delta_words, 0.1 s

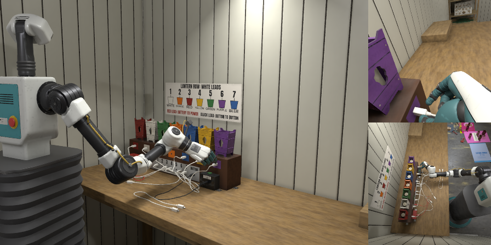R 129 391 1466, 51 69 51, 72 -1 -70, 9, tips 15 30 124, 15 65 125, 7 44 68, -10 41 61, -22 39 55. Base. Camera 530, 0 14 99, 100 0 0

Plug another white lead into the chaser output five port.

R left 21 up 22 near 18 tipaway 0 open 2t500498500i500501500m499500505r500499504l500500502 B500500500
